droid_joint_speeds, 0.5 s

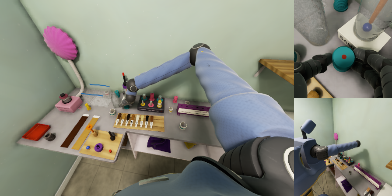R joints 92 31 -116 113 -49 -41 -122, 798 -50 62, 57 14 -81, 25 -97 1, 37, tips 0 -30 176, 15 30 178, -15 29 178. Torso joints 817. Head -19 44. Camera 135 -32 756, 68 -23 -70, -33 -95 0

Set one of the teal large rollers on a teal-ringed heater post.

[0.24, 0.04, 0.06, 0.16, -0.31, 0.13, 0.37, 0.86, 0.000, 0.000, 0.000, 0.000, 0.000, 0.000, 0.000, 0.000, 0.000, -0.002, 0.00, 0.00]
